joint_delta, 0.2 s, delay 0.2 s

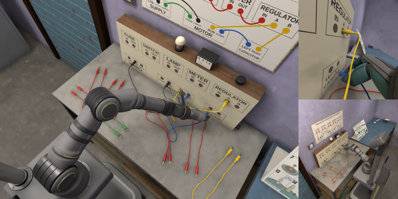R joints -1 57 -22 84 80 -28 4, 635 -256 876, 63 -20 -75, 0 -96 26, 2, tips 13 29 104, 13 50 105, 5 38 53. Torso joints 544. Base. Camera 144 -317 1739, 39 32 -86, 62 -78 0

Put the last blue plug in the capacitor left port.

R507516513464547489457498t500507498i501493498m500500500 B500500500
